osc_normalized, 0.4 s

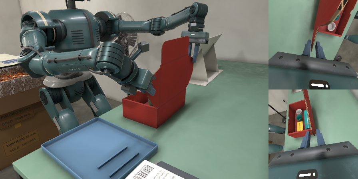R 612 -183 177, 0 77 -64, 100 -1 -1, 22. L 613 175 210, 0 -18 -98, -100 0 0, 17. Base. Camera 933 -671 401, -57 74 -35, 80 60 -3

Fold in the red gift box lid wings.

[0.002, 0.039, -0.033, 0.000, 0.000, 0.000, 0.75, 0.003, -0.009, -0.059, 0.000, 0.000, 0.000, 0.75, 0.000, 0.000, 0.000]
